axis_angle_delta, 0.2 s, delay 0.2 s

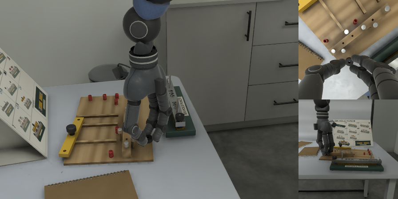R 720 196 53, -1 0 -100, -41 -91 0, 11, tips 0 -18 176, 15 17 178, -15 14 177. Camera 504 907 553, 25 -84 -48, -96 -26 -3

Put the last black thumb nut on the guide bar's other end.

position: 0.3 -6.9 4.6; rotation: -0.03 -0.01 -1.00 3.6; gripper: 0.0; thumb: 0.0 0.7 -0.2; index: 0.0 -0.6 -0.2; middle: 0.0 -0.4 -0.1
